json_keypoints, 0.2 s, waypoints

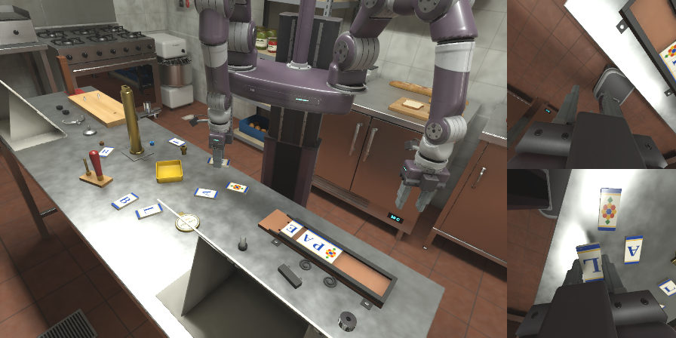R 254 -163 80, -1 -2 -100, 96 28 -2, 36. L 303 434 143, -1 0 -100, 25 -97 0, 43. Base. Camera 1039 241 639, -79 -27 -55, -37 93 6
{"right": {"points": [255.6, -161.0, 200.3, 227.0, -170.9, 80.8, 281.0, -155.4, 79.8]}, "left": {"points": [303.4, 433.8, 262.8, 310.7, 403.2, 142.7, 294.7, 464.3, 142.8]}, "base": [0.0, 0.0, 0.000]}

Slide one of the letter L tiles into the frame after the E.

{"right": {"points": [282.7, -108.1, 204.9, 259.8, -121.2, 85.2, 303.2, -96.0, 84.7]}, "left": {"points": [303.2, 433.8, 262.9, 310.6, 403.0, 142.9, 294.6, 464.1, 142.8]}}
